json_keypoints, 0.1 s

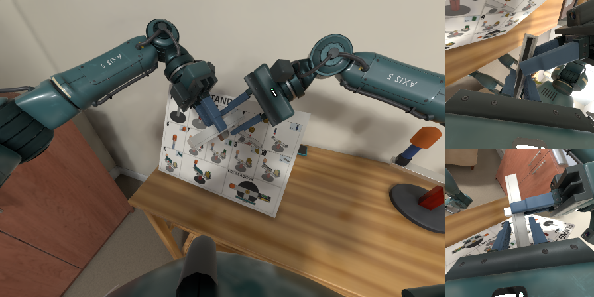R 434 -58 270, 5 79 -61, 57 48 67, 38. L 416 -27 267, -57 -48 -66, -52 -42 75, 18. Base. Head -6 43. Camera 112 -8 490, 73 -7 -68, -10 -100 0
{"right": {"points": [427.3, -152.7, 342.9, 417.1, -71.7, 250.4, 450.1, -43.9, 289.3]}, "left": {"points": [485.2, 30.4, 346.7, 406.7, -35.3, 281.3, 426.2, -19.6, 253.0]}, "base": [0.0, 0.0, 0.000], "head": [-0.099, 0.750]}

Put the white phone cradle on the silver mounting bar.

{"right": {"points": [427.0, -152.6, 343.1, 415.2, -73.0, 248.4, 451.7, -42.3, 291.5]}, "left": {"points": [485.3, 30.7, 346.6, 411.4, -31.5, 274.7, 421.8, -23.1, 259.6]}, "base": [-0.1, -0.1, 0.000], "head": [-0.097, 0.750]}
